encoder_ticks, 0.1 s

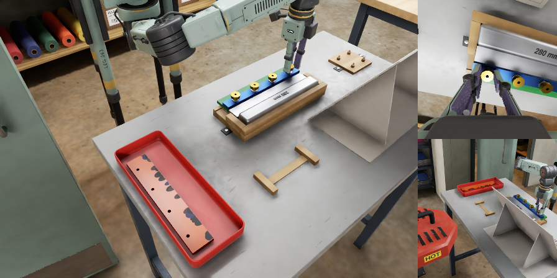R joints 9 111 -74 92 -68 104 -116, 600 329 75, 0 0 -100, 42 -91 0, 24. Torso joints 567. Base. Camera 1213 -237 603, -62 30 -73, 45 89 -1
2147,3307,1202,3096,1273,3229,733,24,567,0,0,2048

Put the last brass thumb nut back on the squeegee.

2157,3341,1170,3097,1304,3195,1042,15,567,0,0,2048
